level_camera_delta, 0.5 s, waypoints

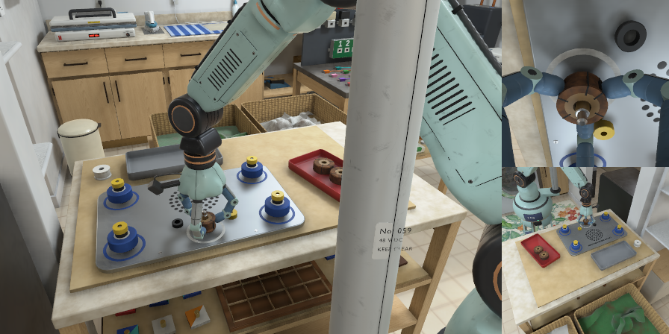R -96 489 598, 0 100 0, 15 0 99, 38, tips 0 -30 133, 22 13 132, -22 12 132. Base. Camera 524, 0 50 86, 100 0 0

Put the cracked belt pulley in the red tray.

R509440504500505500485t500507497i489494494m510494494 B500500500
